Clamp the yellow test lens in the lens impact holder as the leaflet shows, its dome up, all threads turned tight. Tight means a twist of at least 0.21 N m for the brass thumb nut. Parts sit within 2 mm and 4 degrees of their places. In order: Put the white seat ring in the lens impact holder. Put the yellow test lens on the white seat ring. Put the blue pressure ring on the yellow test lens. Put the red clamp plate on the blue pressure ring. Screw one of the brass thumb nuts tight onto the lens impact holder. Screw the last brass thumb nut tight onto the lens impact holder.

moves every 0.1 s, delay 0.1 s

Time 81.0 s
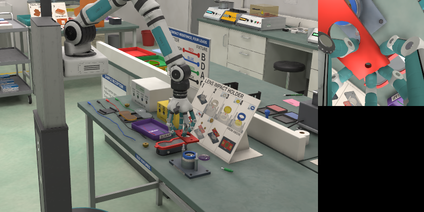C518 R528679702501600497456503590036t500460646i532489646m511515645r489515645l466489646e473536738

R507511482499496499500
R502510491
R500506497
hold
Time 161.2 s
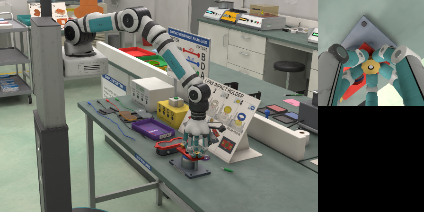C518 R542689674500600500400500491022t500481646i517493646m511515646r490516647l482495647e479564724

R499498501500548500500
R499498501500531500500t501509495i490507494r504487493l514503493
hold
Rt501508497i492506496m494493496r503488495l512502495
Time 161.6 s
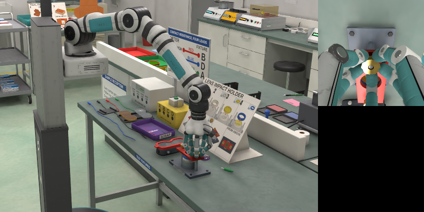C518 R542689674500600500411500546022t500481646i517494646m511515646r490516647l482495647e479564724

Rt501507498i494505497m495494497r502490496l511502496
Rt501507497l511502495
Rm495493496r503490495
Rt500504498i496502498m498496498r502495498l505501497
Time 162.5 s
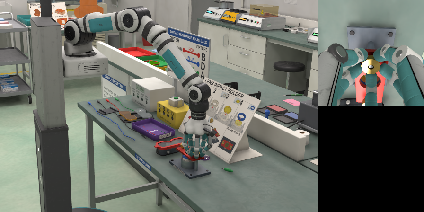C518 R542689674500600500405500532026t500479647i520494647m512518647r488517647l480494648e479564724

R498499500500462499500t500496500i504498500m503503500r498504500l496499500
R498499501500454499500l496499499
R499499501499450500500t500498500m501502500
R499498500499449500500i501500500
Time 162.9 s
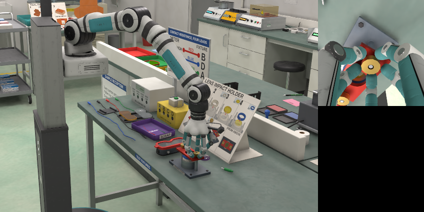C518 R542689674500600500405500468033t500475647i523492647m514520647r486521647l477493647e479564724

R499498500500449500500r499500500
R499499500500449500500r499499499
R499499501500448500500
R499499501500448500500l501500500
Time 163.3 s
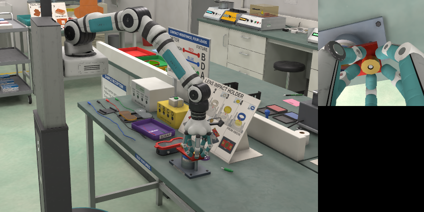C518 R542689674500600500455500411033t500475647i523492647m514520647r486520647l476493647e479564724

R499498501500449500500
R498499500500449500500m501500500
R498499500500449500500
R499499501500449500500
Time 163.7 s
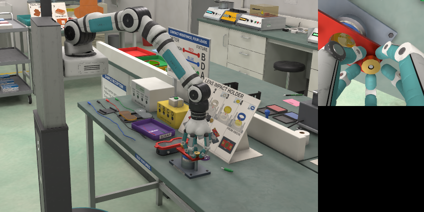C518 R542689673500600500529500404033t500475647i523492647m514520647r485520647l477493647e479564724

R499498501500448500500
R499498501500448500500
R499499500500449500500
R499499500500449500500
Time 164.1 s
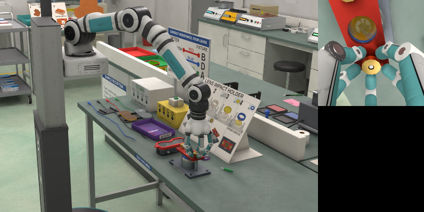C518 R542689674500600500588500452033t500475647i523492647m515520647r485520647l477493647e479564724

R498499501500449500500
R498499501500449499500
R499499500500449499500
R499498500499448500500
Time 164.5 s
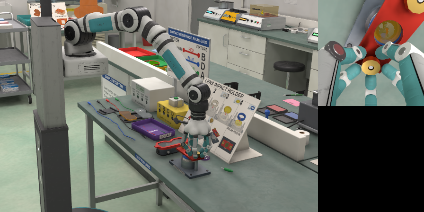C518 R542689674501600501596499527033t500475647i523492647m515520647r485520647l477493647e478564724

R499498501499448500500
R499499501500449500500
R499499500500449500500
R499499500500449500500
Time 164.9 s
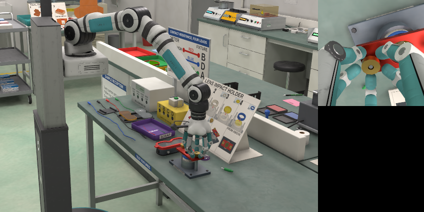C518 R542689674500600500558500581033t500475647i523492647m515520647r485520647l477493647e479564724

R498498501499449500500
R498499501499448500500
R499499501500448500500
R499499501500449500500
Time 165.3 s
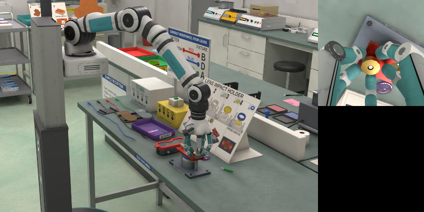C518 R542689674500600500475500597033t500475647i523492647m515520647r485520647l477493647e479564724

R499498500500461499500
R499498500500481499500
R499499500500495500500
R499499501
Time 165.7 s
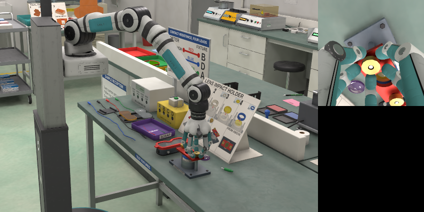C518 R542689673500600500442500582033t500475647i523492647m515520647r485520647l477493647e479564724

hold
Rt500505500i496502500m498497500r502497500l504501500
Rt500506500i494502500m497496500r503496500l505502500
R498499500500504500500t500506500i494502500m497496500r503496500l505502500
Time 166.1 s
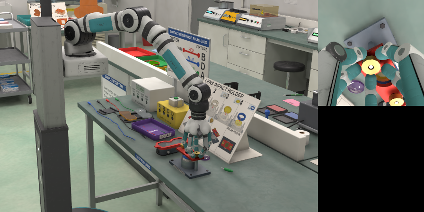C518 R542689674500600500443500582028t500479647i521494647m513518647r487518647l479493647e479564724

R498499500500510500500t500506500i494502500m497496500r503496500l506502500
R498499501500518500500t500501499i498500499m499499500r503496500l501500499
R498499501500528500500t500504497i494502496m497496497r503496497l506501496
R498499501500538500500t500508496i490504494m494492495r505492495l511503494
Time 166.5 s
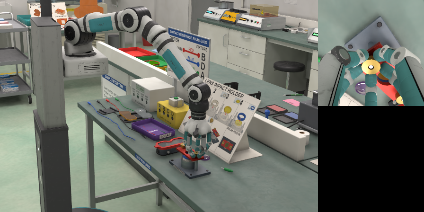C518 R542689674500600500466500594024t500480647i518494647m512516647r489516647l481494647e479564724

R499499501500546500500t500511495i486505493m492490493r507490493l514504493
R499498501500550500500i487505493
R499498501500551500500i487504493
R499499501500551500500
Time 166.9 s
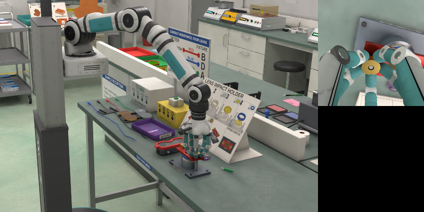C518 R542689674500600500537500593022t500482647i517495647m512516646r489515646l482494647e479564724

R499499501500552500500
R499499501500552500500
R499499500500551500500
R499499500500551499500
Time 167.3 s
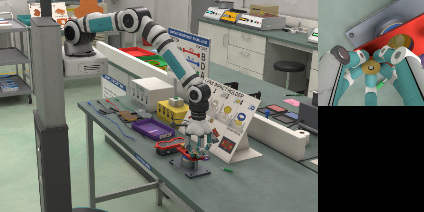C518 R542689674500600500591500541022t500482647i517495647m512516646r489515646l482494647e479564724

R499499500500552499500
R499499500500552500500
R499499500500551500500
R499499500500551500500l512505494
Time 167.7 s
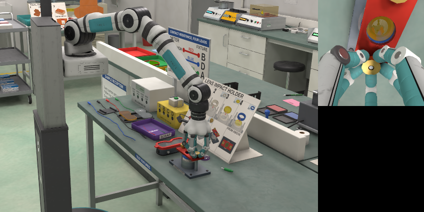C518 R542689674500600500594500465022t500482647i518495647m512516646r489515646l482494647e479564724

R499499500500551500500
R499499500500552499500
R499499500500552499500
R499499500500551500500
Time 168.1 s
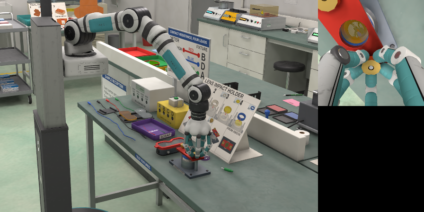C518 R542689674500600500543500410022t500482647i517495647m512516646r489515646l482494647e479564724

R499499500500551500500
R499499500500551500500
R498499500500552500500
R498499500500552500500
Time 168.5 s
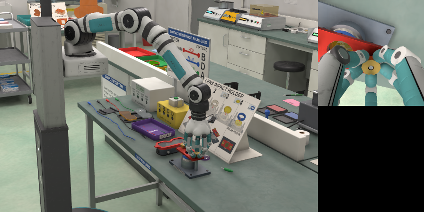C518 R542689674500600500468500405022t500482647i517494647m512516646r489515646l482494647e479564724

R498499500500551500500
R498499500499551500500t500510495m492491494r506489494
R498499500499552500500
R498499500500552500500
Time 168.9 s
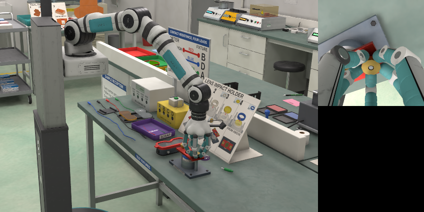C518 R542689674500600500411500455022t500482647i517495647m512516646r489515646l482494647e479564724

R498499500500551500500
R498499501500551500500
R498499501500551500500
R498499501500540500500
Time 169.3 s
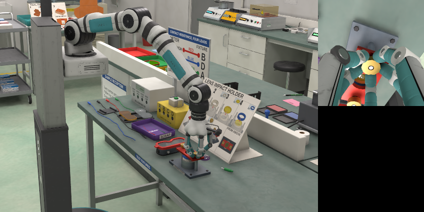C518 R542689673500600500404500529022t500482647i517495647m512516646r489515646l482494647e479564724

R498499501500520500500
hold
hold
Rt500507496i490502495m494493496r505492495l509504495
R498499501500498500500t500503499i497501499m498498499r502497499l503501499
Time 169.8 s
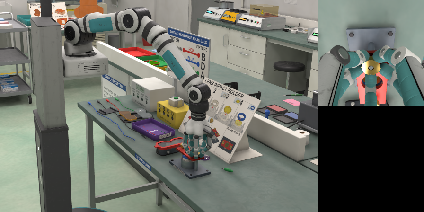C518 R542689673500600500411500546022t500482647i517495647m512516646r489515646l482494647e479564724

R498499501500493500500t500499500i501500500m500501500r500501500l499500500
R498499501500486500500
R499499501500476500500t500499500m501501500r500501500
R499499501499467500500i500499500r499501500l499501500
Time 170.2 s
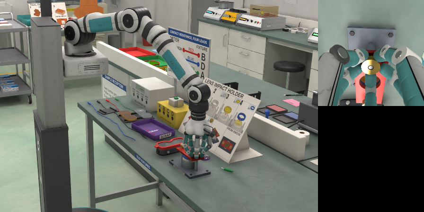C518 R542689674500600500405500532025t500480647i519495647m512517647r488516647l480493647e479564724

R499499500499458500500t500498500i502498500m502502500r498503500l497500500
R499499501500452500500t500495499i504497499m503503500r497504499l496499499
R499499501500449500500m502502500r498503500
R499498500500449500500m501501500r499501500l499499500
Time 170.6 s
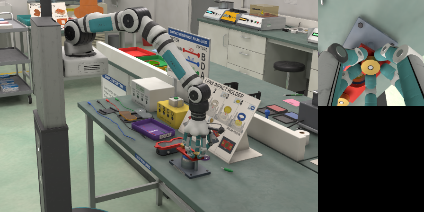C518 R542689674500600500405500468032t500476647i522493647m514519646r486519646l477493647e479564724

R499498500500449500500t500500499i501500500
R499499500500448500500t500501500
R499499501500448500500r501500500
R499498501500449500500
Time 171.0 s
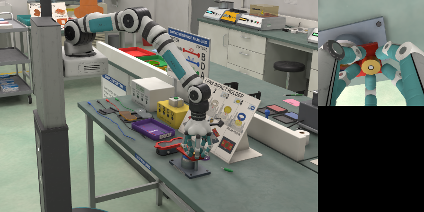C518 R542689674500600500455500411033t500475646i524492647m515520647r485520646l477492647e479564724

R499498501500449500500
R498499500500449500500
R498499500500449500500
R499499500500449500500
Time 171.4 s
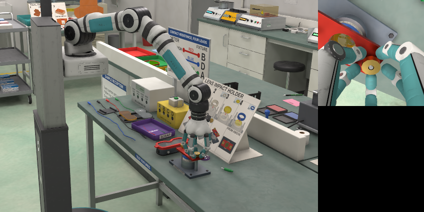C518 R542689674500600500530500404033t500475647i524493647m515520647r486520646l477492647e479564724

R499498501500448500500
R499499501500448500500
R499499500500449500500
R499499500500449500500
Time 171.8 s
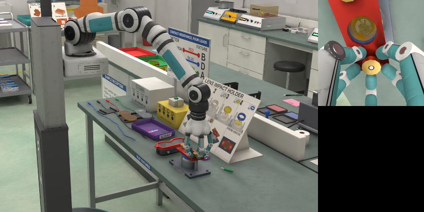C518 R542689674500600500588500453033t500475647i524493647m515520647r486520646l477492647e479564724

R499498501500449500500
R498498501500449500500
R499499501500449500500
R499499500500448500500
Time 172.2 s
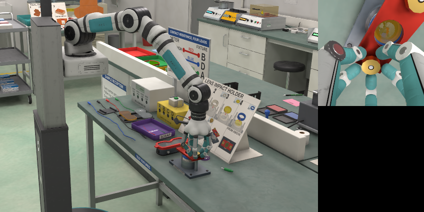C518 R542689674500600500596500527033t500475647i524493647m515520647r486520646l477492647e479564724

R499499500500448500500
R498499501500449500500
R498499501500449500500
R499498501500449499500
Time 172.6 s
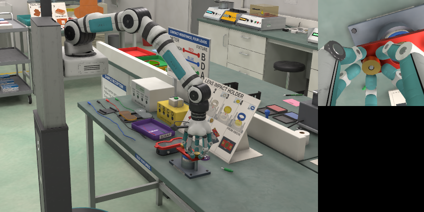C518 R542689674500600500558500581033t500475647i524493647m515520647r486520646l477492647e479564724

R499498500500449499500
R499499500499449500500
R499499500499448500500
R499499501500452500500
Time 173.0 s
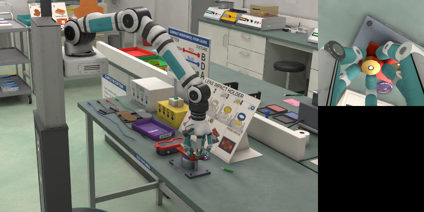C518 R542689673500600500476500597033t500475647i524493647m515520647r486520646l477492647e479564724

R498499501500470500500
hold
hold
hold
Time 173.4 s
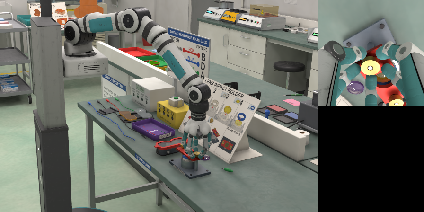C518 R542689674500600500443500582033t500475647i524493647m515520647r486520646l477492647e479564724

Rt500504500i497501500m498498500r502497500l504501500
R499498500500502500500t500505500i495501500m497496500r503496500l506502500
R499498500500506500500t500505500i495501500m497496500r503496500
R499499501500513499500t500505500i495501500m497496500r503496500l506502499
R499499501500523499500t500503500i495502500m497496500r500499500l501500499
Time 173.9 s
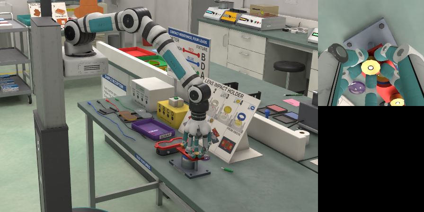C518 R542689674500600500448500586024t500480647i520493647m512516647r488517647l480494648e479564724

R498499501500533500500t500504498i493503497m495495497r504494497l508502496
R498499501500543500500t500513492i482507489m488485489r511484489l521506488
R499499501500549500500t500520487i473509481m483478481r517476481l530509480
R499499500500552500500t500523485i470510477m482476478r519475477l533509476
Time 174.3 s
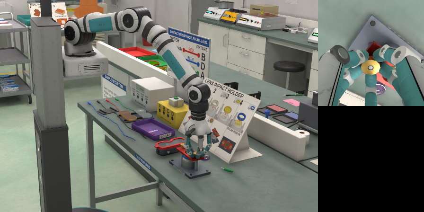C518 R542689674500600500500500600020t500482646i518494647m511514646r489515646l481495647e479564724

R499498500500553500500t500522486i471509478r519475478
R499498500500552500500l532507477
R499498500500552500500m481477479l532506477
R499498500500553499500r518476479
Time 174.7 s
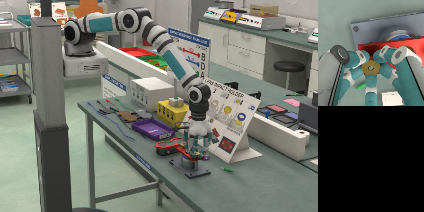C518 R542689674500600500570500571019t500482646i517495646m511514646r490515646l482496646e479564724

R499498500500553499500
R499498500500552500500
R499498500500552500500
R499498500500552500500
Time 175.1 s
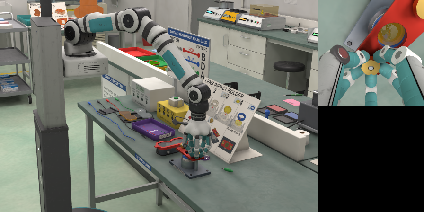C518 R542689674500600500600500500019t500482646i517495646m511514646r490515646l482496646e479564724

R498498500500552499500i471508478m480478479l532505478
R498498500500553499500
R498498500501553500500
R498498500501552500500
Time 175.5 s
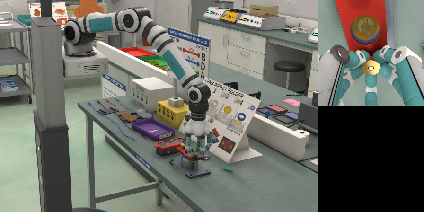C518 R542689674500600500571500429019t500482646i517495646m511514646r490515646l482496647e479564724

R498498501500552500500
R498498501500550500500i470508478m479478479l532504478
R499498501500541500500m477479478l533502478
R499498500500530500500i471510478r514475480l533500478
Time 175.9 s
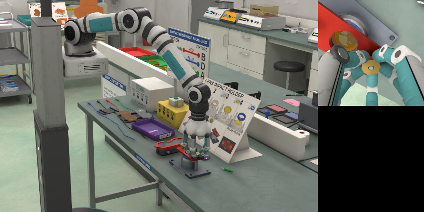C518 R542689674500600501504501400020t500482646i517492646m514512646r493516645l482497646e479564724

R499498500499519500500i471512478m474481478
R499498500499513500500i472514478m472482478r511473481l530503479
R499498500500510499500r510472480l528507480
R499498500500510499500
